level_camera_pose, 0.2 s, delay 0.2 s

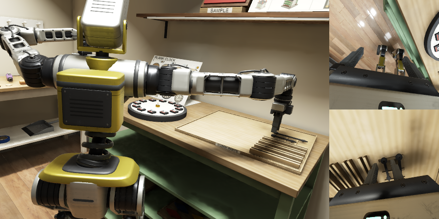R 509 335 950, 0 100 0, 63 0 78, 36. L -359 217 1107, 0 100 0, 100 0 0, 110. Base. Camera 388, 2 29 96, 100 -8 0
R627584487500600500563500578036 L410554527500600500600500500110 B500500500

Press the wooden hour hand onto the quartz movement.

R627590487500600500562500578036
